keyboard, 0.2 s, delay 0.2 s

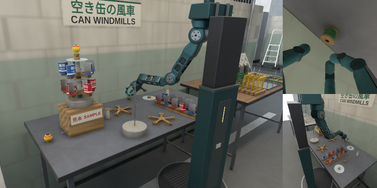R -101 575 1712, -62 73 27, -40 0 -92, 29, tips 0 -50 152, 8 4 153, -8 4 153. Base. Camera 643, 1 32 95, 100 -2 0

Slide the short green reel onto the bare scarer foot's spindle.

> f19 x1
